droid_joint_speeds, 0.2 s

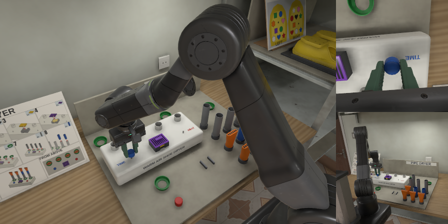R joints -31 47 79 0 55 31, 558 228 123, 0 0 -100, 0 100 0, 27. Torso joints 506. Base. Camera 44 415 743, 64 -43 -63, -56 -83 0

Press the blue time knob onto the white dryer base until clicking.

[0.01, 0.01, -0.01, 0.00, 0.00, -0.01, 1.00, 0.000, 0.000, 0.000, 0.00]
